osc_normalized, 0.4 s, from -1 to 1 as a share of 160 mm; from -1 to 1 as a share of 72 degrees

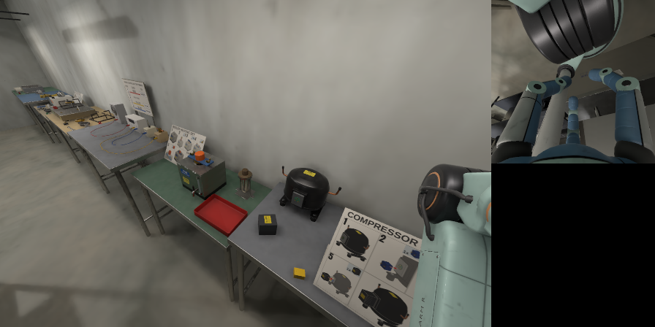R -55 66 364, -10 10 -99, -99 9 11, 40, tips 0 -11 146, 31 18 147, -31 18 147. Base. Camera 62 201 699, 83 -8 -55, -10 -99 0

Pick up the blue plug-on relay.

[0.328, 0.178, -0.119, 0.029, -0.017, -0.513, 0.44, 0.000, 0.000, 0.000, 0.000, 0.000, 0.000, 0.000, 0.000, 0.000, 0.000, 0.000, 0.000]
